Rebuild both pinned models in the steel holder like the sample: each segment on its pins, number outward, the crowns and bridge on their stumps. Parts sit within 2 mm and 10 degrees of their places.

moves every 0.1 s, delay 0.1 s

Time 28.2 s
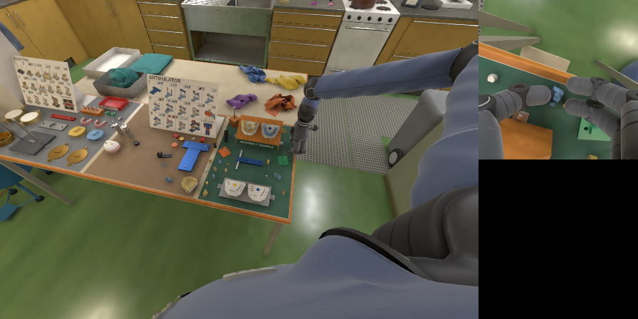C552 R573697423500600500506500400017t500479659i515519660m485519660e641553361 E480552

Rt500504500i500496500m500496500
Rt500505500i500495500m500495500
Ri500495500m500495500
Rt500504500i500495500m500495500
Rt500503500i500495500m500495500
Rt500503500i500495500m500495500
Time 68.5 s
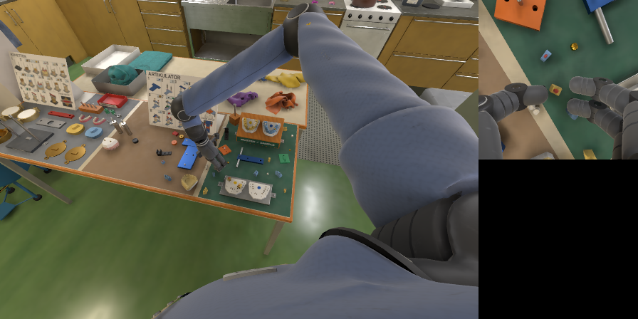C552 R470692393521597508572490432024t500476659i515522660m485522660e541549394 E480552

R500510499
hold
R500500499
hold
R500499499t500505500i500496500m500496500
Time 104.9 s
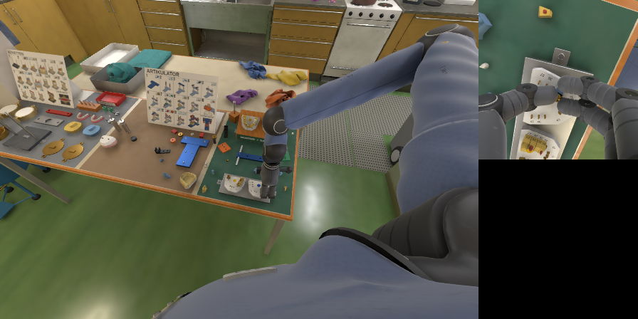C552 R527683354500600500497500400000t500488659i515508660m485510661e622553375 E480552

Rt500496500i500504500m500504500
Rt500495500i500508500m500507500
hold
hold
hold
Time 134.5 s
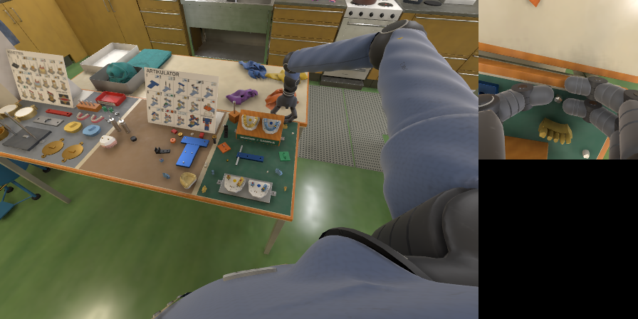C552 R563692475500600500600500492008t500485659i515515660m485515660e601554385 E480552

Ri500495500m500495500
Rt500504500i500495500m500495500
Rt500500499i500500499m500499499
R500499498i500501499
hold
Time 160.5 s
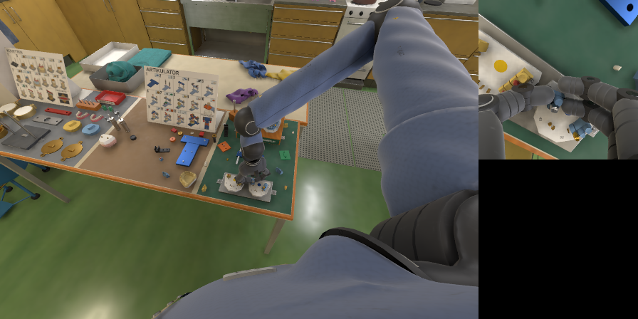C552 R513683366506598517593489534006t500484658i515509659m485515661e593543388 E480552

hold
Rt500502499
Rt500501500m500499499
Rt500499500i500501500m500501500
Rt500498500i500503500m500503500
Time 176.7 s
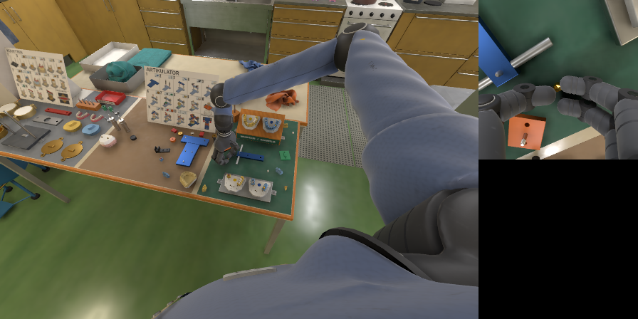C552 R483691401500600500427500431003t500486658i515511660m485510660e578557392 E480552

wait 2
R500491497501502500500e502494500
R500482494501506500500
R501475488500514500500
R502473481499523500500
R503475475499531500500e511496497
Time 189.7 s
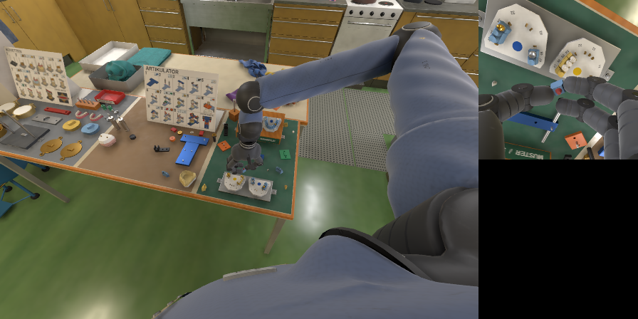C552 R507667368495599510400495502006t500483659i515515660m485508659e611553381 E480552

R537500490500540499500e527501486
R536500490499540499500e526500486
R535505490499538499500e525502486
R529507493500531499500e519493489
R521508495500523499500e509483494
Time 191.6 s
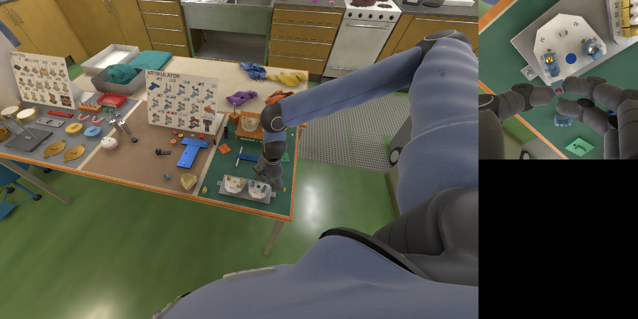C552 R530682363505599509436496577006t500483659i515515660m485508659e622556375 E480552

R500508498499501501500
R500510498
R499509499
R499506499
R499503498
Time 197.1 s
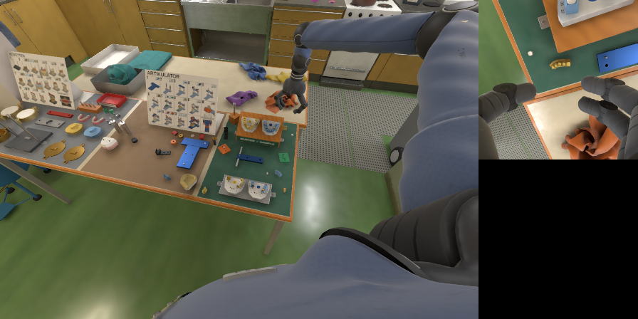C552 R565668464499600498417500556055t500461665i515538666m485538666e618547377 E480552

R499540497
R499523497
R499509497
hold
hold
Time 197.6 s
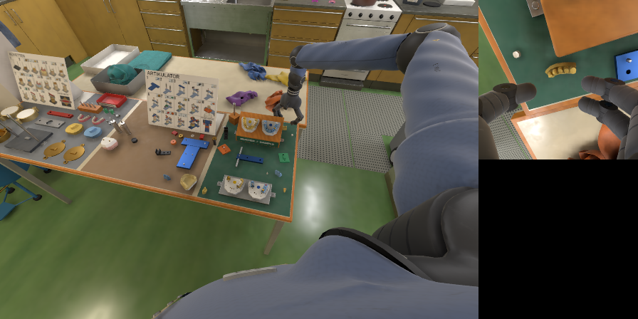C552 R565683464500600500417500556055t500461665i515538666m485538666e616553377 E480552

hold
R497506496
R494513494e493507503
R493517493
R495515494
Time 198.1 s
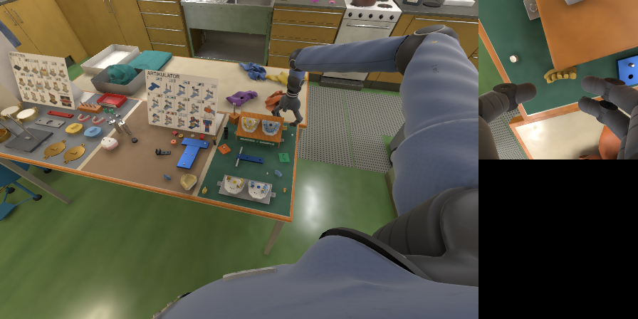C552 R563686462500600500417500556055t500461665i515538666m485538666e615554378 E480552

R497512495
R499509497
R499504498
hold
Rt500502497i500496494m500496494
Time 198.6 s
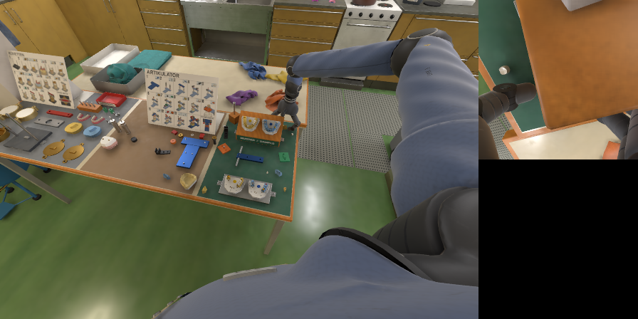C552 R562692461500600500417500556055t500461665i515538666m485538666e615556378 E480552

Rt500505494
Ri500496496m500496496
Ri500496499m500496499
hold
Rt500501500i500494500m500494500
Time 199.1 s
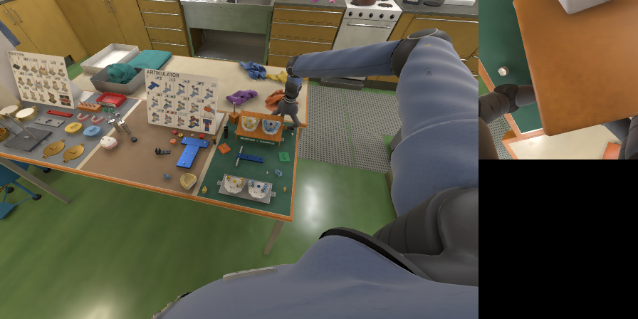C552 R562692461500600500417500556044t500466658i515532660m485532661e615556378 E480552

Rt500502501i500495500m500495500
Rt500503500i500495499m500495499
R500498499t500498500i500500499m500494499
Rm500495500
Rt500498500m500495500
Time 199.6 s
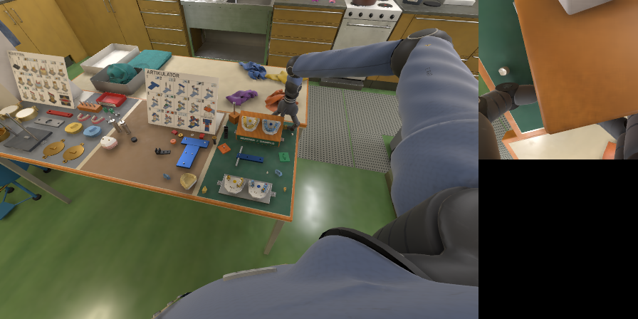C552 R562692461500600500417500556039t500465659i515529660m485524660e615556378 E480552

Rm500495500
Rm500495500
Rm500495500
Rm500495500
Rm500495500
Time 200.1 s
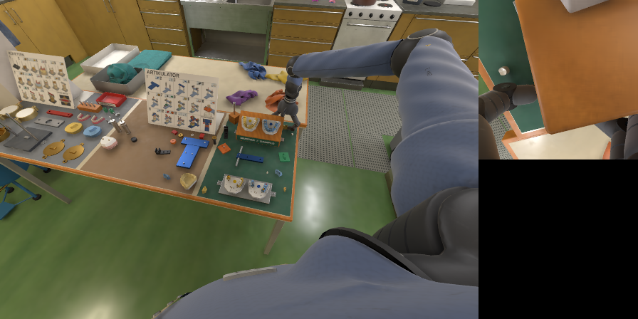C552 R562692461500600500417500556037t500464659i515529660m485517660e615556378 E480552

Rm500495500
Rm500495500
Rm500495500
Rm500495500
Rt500501500i500499500m500500499
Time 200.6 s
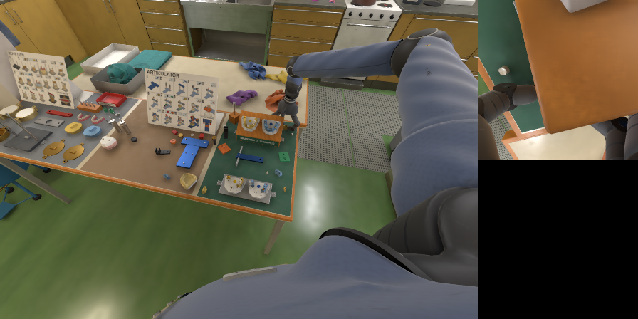C552 R562692461500600500417500556033t500464659i515529660m485509660e615556378 E480552

Rt500503499i500497500m500500499
Rt500504499i500495500m500498500
hold
Rt500499501i500500499m500501500
Rt500501500i500499499m500500499
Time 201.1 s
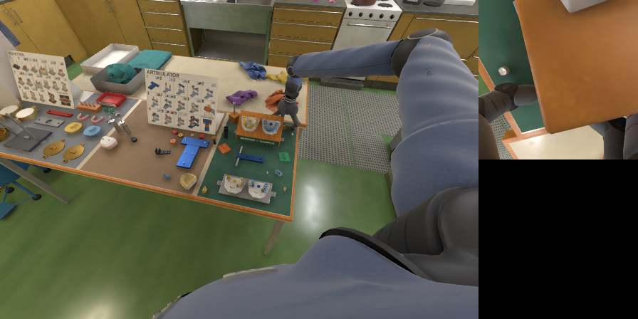C552 R562692461500600500417500556029t500466659i515527660m485507660e615556378 E480552

Rt500503500i500497499m500499499
Rt500504498i500497499m500497499
Rm500498499
hold
Rt500497501i500498502m500501502
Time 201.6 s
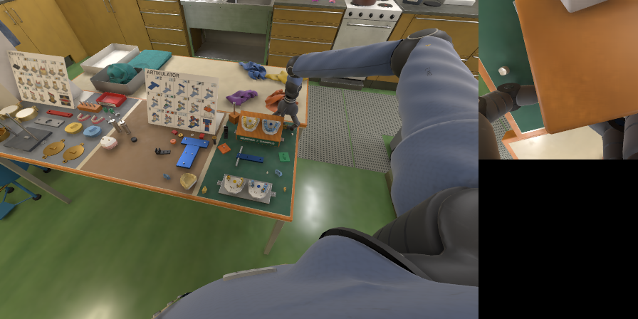C552 R562692461500600500417500556023t500469658i515524659m485506658e615556378 E480552

Rt500498501i500497501
Ri500496501
Ri500495500
Ri500495500
Ri500495500
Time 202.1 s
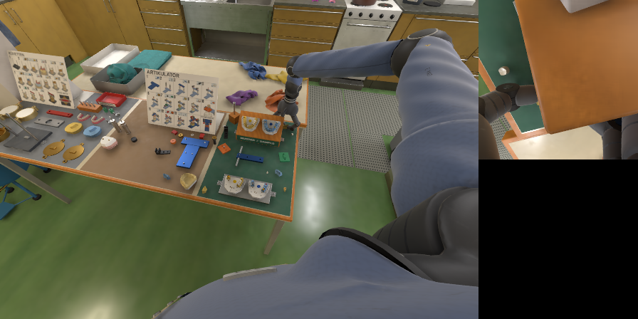C552 R562692461500600500417500556023t500467658i515519660m485507660e615556378 E480552

Rt500503500i500510500m500517500
Rt500495503i500520504m500526503
Rt500493506i500520506m500527506
Rt500493505m500518505
Rm500509502
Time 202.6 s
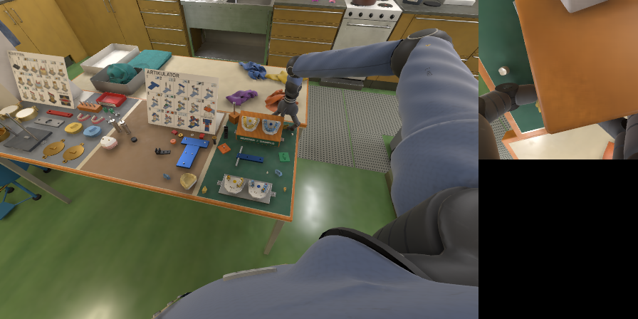C552 R562692461500600500417500556049t500462663i515536665m485533665e615556378 E480552

hold
R499496499
R500487499t500499500
R501478501
R504476505
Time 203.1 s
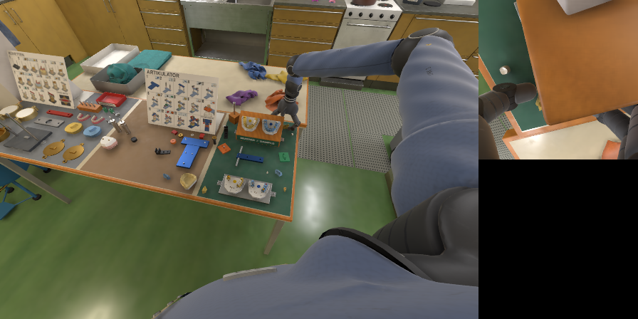C552 R562689461500600500417500556056t500460665i515538666m485538666e616554378 E480552

R505480507
R504488505
hold
hold
hold
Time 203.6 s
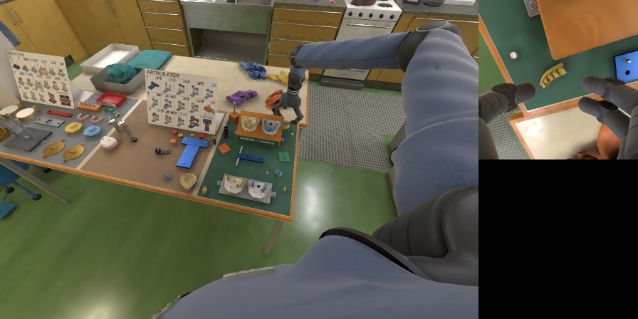C552 R564683464500600500417500556056t500460664i515538666m485538666e616552378 E480552

hold
hold
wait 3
R500501497500492500500e495500503
R501504496500485500500
R501506495500481500500
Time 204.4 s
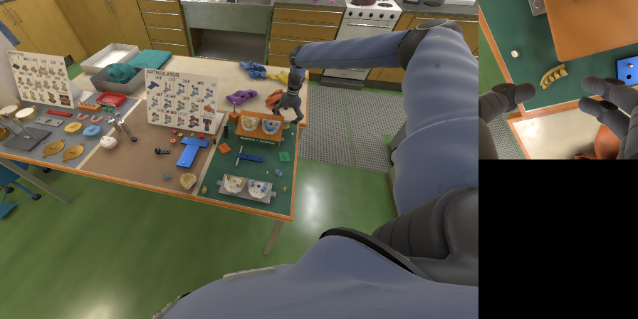C552 R565683463500600500411500546056t500460664i515538666m485538666e616550378 E480552

R501507495500480500500
R501509495501480500500t500501500
R501509496501481500500
R501510497500487500500
R500511497500494500500t500502497i500496494m500496494e491506504
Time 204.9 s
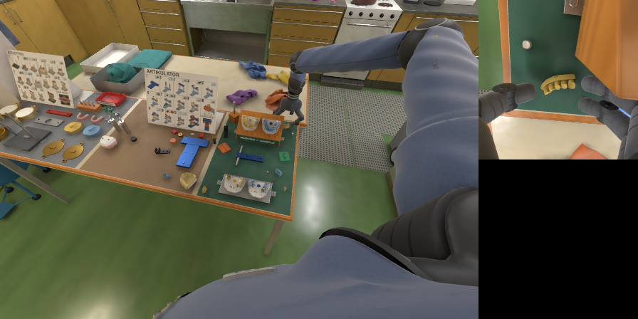C552 R565689462500600500401500514056t500460664i515538666m485538666e615551378 E480552

R500507498t500505494i500495494m500495494
Rm500495496
Ri500496499m500496499
Ri500495500m500495500
Rt500501500i500495500m500495500
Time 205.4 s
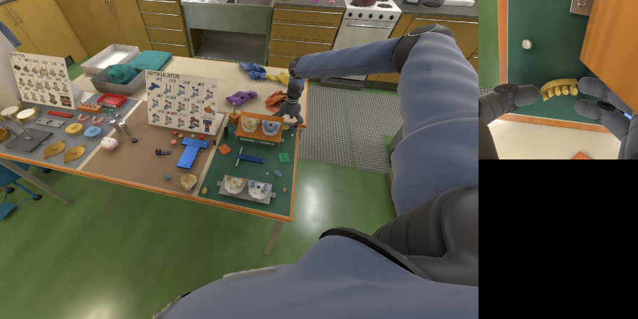C552 R566693462500600500401500513043t500465658i515531660m485531660e614554379 E480552

Rt500502501i500495500m500495500
Rt500499501i500495500m500495500
Rt500498501i500500499m500495500
Rm500495500
Rm500495500
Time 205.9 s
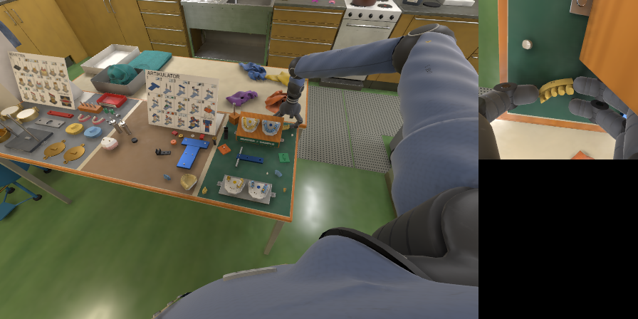C552 R566693462500600500401500513039t500464660i515528660m485523660e614554379 E480552

Ri500501500m500495500
Rm500495500
Rm500495500
Rm500495500
Rm500495500
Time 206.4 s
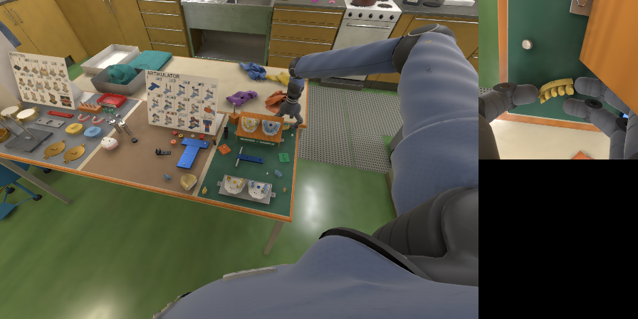C552 R566693462500600500401500513036t500464660i515529660m485516660e615554379 E480552

Rm500495500
Rm500495500
Rm500495500
Rm500500499
Rt500503499i500498500m500499499
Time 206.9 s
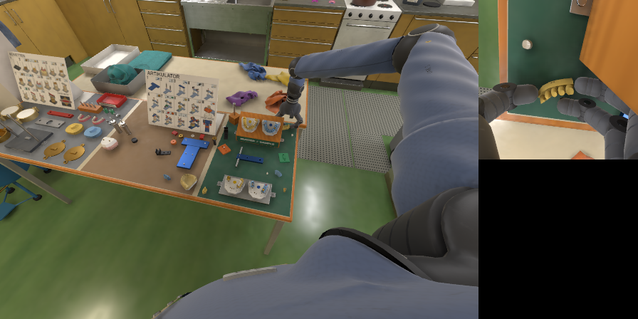C552 R566693462500600500401500513033t500464660i515529660m485509660e614554379 E480552

Ri500497500m500497500
Rt500504499i500495500
Rt500499501i500499501
Rt500499501i500499500m500501500
Rt500502500i500498499m500500499
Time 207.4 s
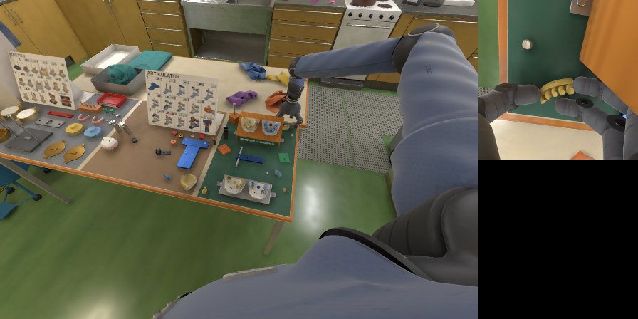C552 R566693462500600500401500513029t500465660i515526660m485507660e614554379 E480552

Rt500504497i500496498m500498498
hold
Rt500501500i500496501m500500501
Rt500499501i500496501
Ri500496501
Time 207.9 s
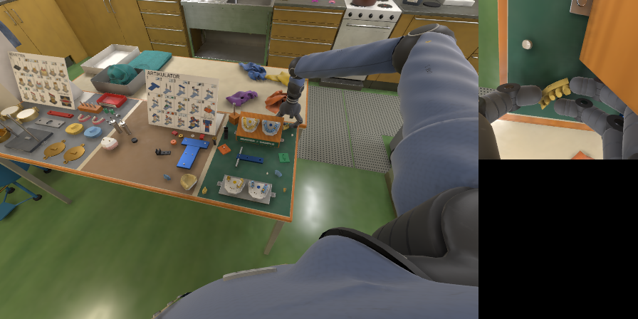C552 R566693462500600500401500513023t500468658i515521660m485506660e614554379 E480552

Ri500495500
Rt500502500i500509500m500518501
Rt500495503i500519505m500527504
Rt500492506i500518506m500527506
Rm500518504
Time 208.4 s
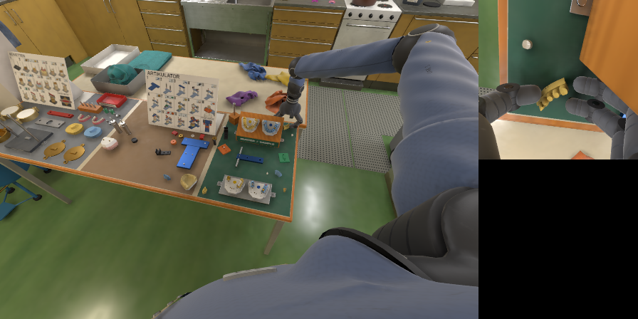C552 R566693462500600500401500513046t500464662i515534664m485530664e614554379 E480552

hold
hold
R499497498
R499490498
R500482499t500504496i500497494m500496494
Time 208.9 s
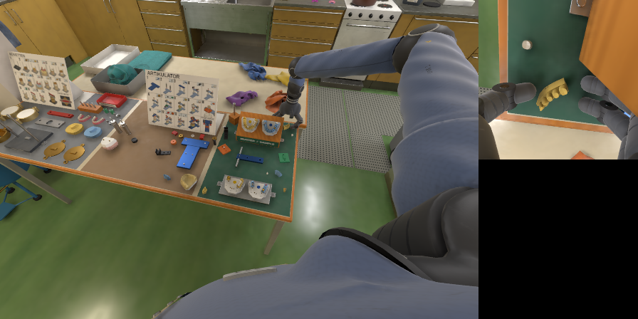C552 R565692461500600500401500513056t500460665i515538666m485538666e615553378 E480552

R500475499t500513494i500489494m500488495
R499470499t500511495i500489496m500488496
R499469499i500490499m500490499
R499469500
R500468499499499500500t500502500i500494500m500495500e499486500
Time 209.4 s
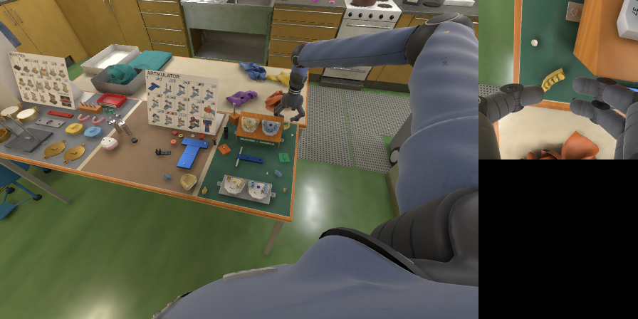C552 R565678462500600501401500513030t500472659i515525660m485524660e619547376 E480552

R499467499500497500500t500506500m500496500e499484500
R500467498500490499500t500504499i500500499m500500499
R500470497500482499500t500502500i500499500m500499500
R500483496499472499500t500499500i500498500m500499500
R500491497500464500500t500501499i500496499m500497499
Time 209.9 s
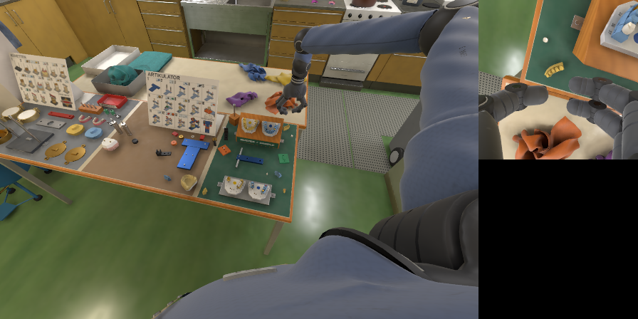C552 R566665461500600500401500485023t500476659i515521660m485521660e621539375 E480552

R500497497500460500500t500501500i500499500m500499500e494493502
R500498497500459500500t500503499i500499499m500498499e495497502
R500497497500458500500t500501501i500501501m500500501e497503501
R501498497500458500500
R500499498501458499500
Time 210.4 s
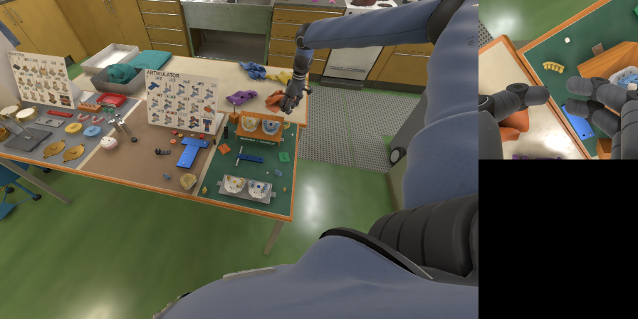C552 R566661460500600499440499420020t500478659i515520660m485520660e621533374 E480552

R498497499501458500500i500501500e498504503
R499499498500459500500
R500502499500462500500e497507503
R499512499501469500500e496516503
R499522499501477500500
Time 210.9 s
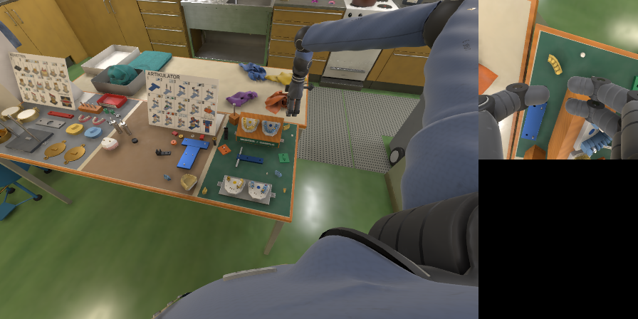C552 R566665460500600500508500400020t500478659i515520660m485520660e620536375 E480552

R499528499501487500500
R499528499500495500500
R499527497
R499521498501500500500
R500510499
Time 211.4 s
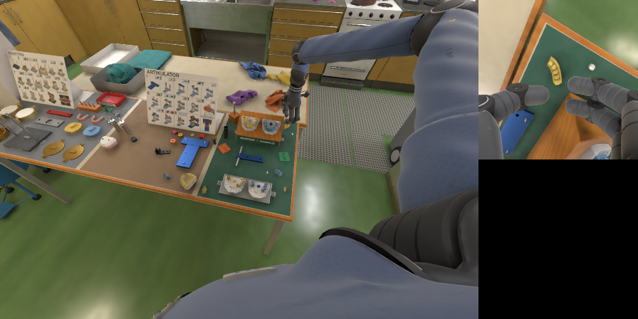C552 R566679460500600500521500402020t500478659i515520660m485520660e617543377 E480552

R500502498
hold
hold
R501501500500494500500
R502505500500487500500
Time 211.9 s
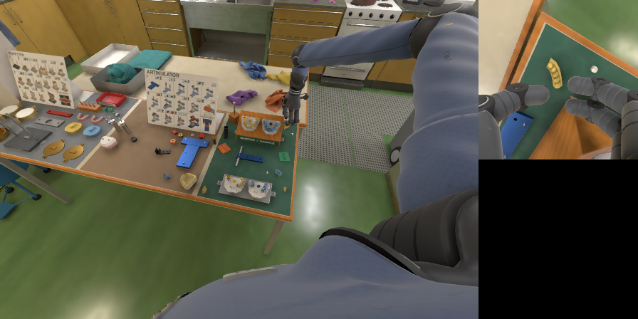C552 R566680460500600500524500403020t500478659i515520660m485520660e617544377 E480552

R502507501500484500500e496512503
R503508501501482500500
R504509501501482500500
R502510500500484500500
R501510499500490499500
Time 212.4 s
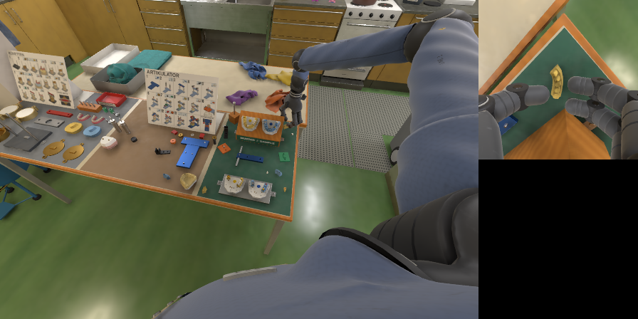C552 R568686461499600500553500415020t500478659i515521660m485520660e616547378 E480552

R500510499501496499500
R500505499501499500500
hold
hold
Rt500505500i500495500m500495500
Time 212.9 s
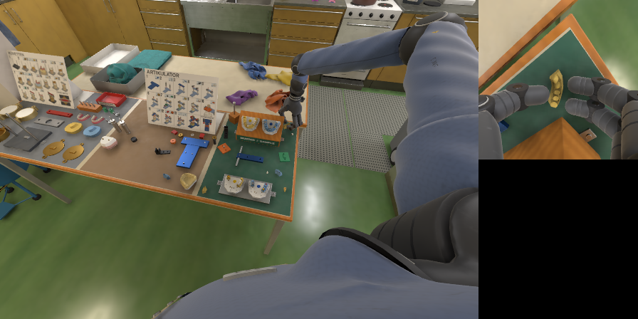C552 R568689462500600500557500418020t500478659i515521660m485520660e615548378 E480552

hold
Rt500505500i500495500m500494500
Rt500504500i500495500m500494500
Rt500503500i500495500m500494500
Rt500504500i500495500m500494500
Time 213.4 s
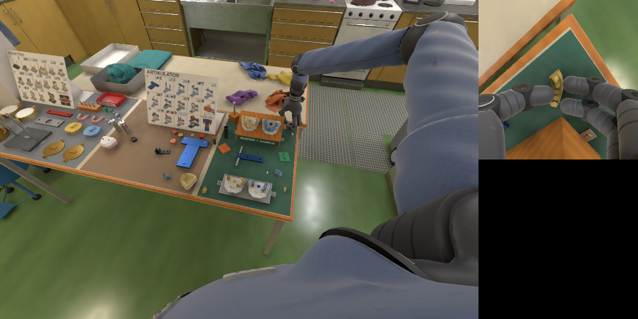C552 R568689462500600500557500418005t500484659i515513660m485512661e615548378 E480552

Rt500504500i500495500m500495500
Rt500500499i500498499m500499499
Rt500501498m500497498
R499499499t500503497i500498498m500496497
hold
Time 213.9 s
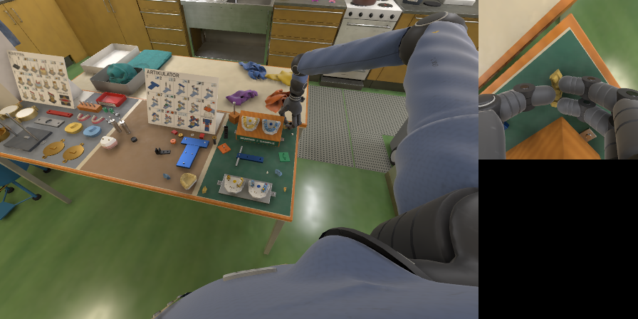C552 R568689462500600500557500418002t500485659i515510660m485510661e615548378 E480552

Rt500504498i500498499
hold
Rm500496498
hold
R500496498
R500488499
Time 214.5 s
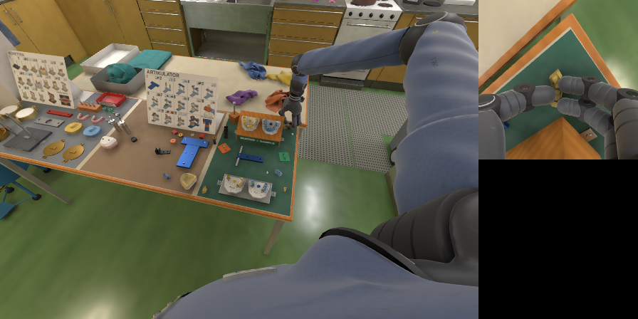C552 R568689462500600500557500418002t500485659i515509660m485510661e615548378 E480552

R499477498
R500466490500503500500
R503463478500506500500
R507472460500511500500
R511486444499516500500
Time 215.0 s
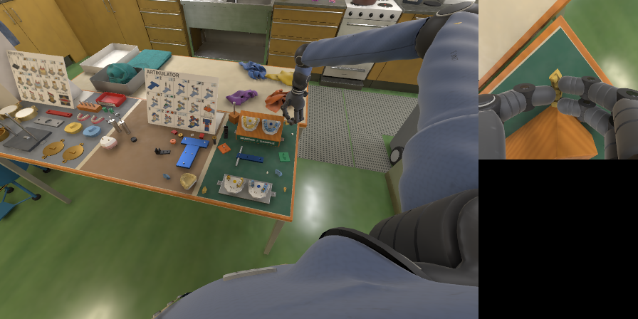C552 R569676455500600501551501414002t500485659i515509659m485510661e627541371 E480552

R512495435499518500500
R510498433499519500500e541505468
R506499433498521501500e536505469
R498499435498522501500e529507473
R479500442499524500500e513507488
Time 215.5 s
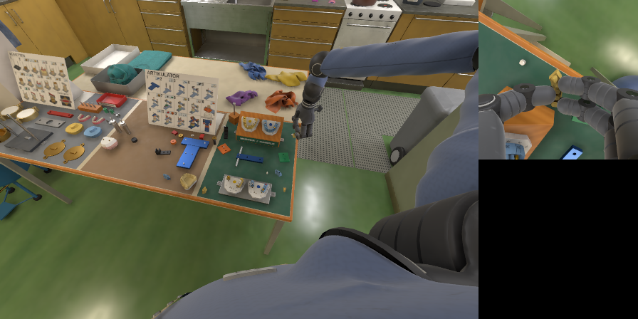C552 R574674421500600501518501402002t500485659i515509659m485510661e649544353 E480552

R460499451499527500500e495504505
R446499459498528500500e481502519
R441501463498528500500e473504525
R439499465499528501500e468503528
R440498465499528501500e465504529
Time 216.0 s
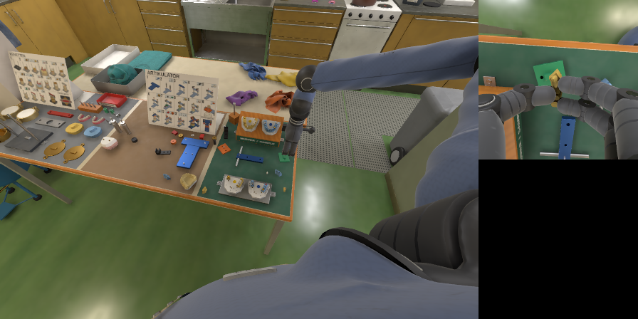C552 R550673398501600502467502406002t500485659i515509659m485510661e639544363 E480552

R439497465499528501500
R439501464499528501500e453505532
R439500465499527501500
R439497466499527501500
R440498465499528500500e443507528
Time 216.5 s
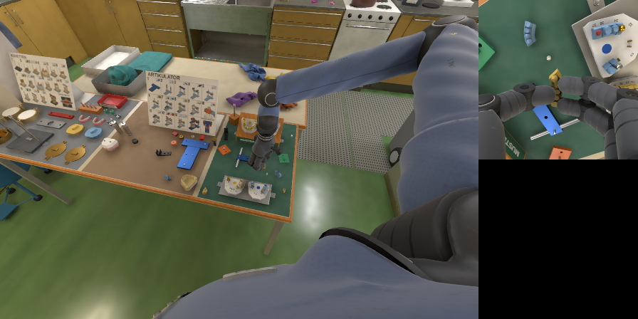C552 R517677380500600501424501435002t500485659i515509659m485510661e612550380 E480552

R440499466499528500500e440507525
R445499469499526500500e443510520
R453500473499522501500e452508515
R470506481499514501500
R484507491500507501500
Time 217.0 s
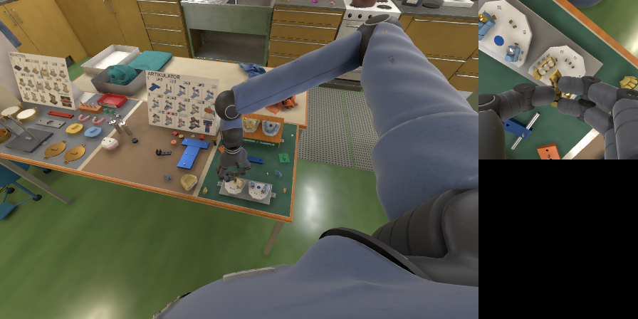C552 R489675364501600500403501475002t500485659i515509659m485510661e584551391 E480552

R494506496500503500500
hold
hold
hold
hold
hold
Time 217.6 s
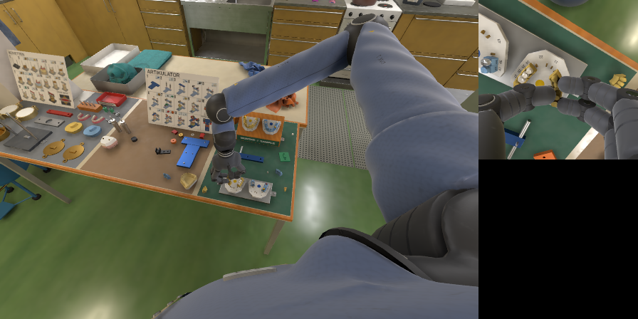C552 R487677363501600500402501479002t500485659i515509659m485510661e581552391 E480552

R500500499
hold
hold
Ri500499500m500495497
hold
R499499499
